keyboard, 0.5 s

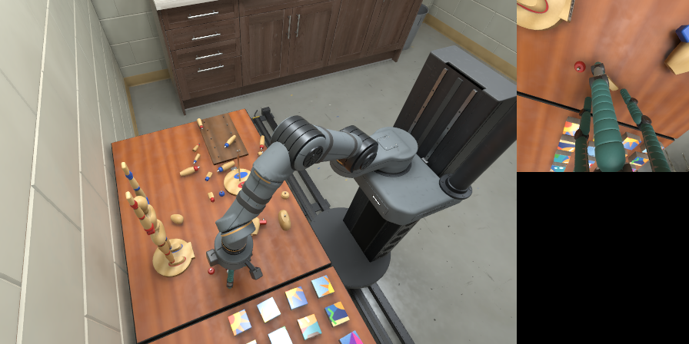R -80 900 310, -10 99 0, 5 0 100, 79. Base. Camera 920, 0 79 61, 100 0 0

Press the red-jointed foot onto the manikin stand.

> f3 x31
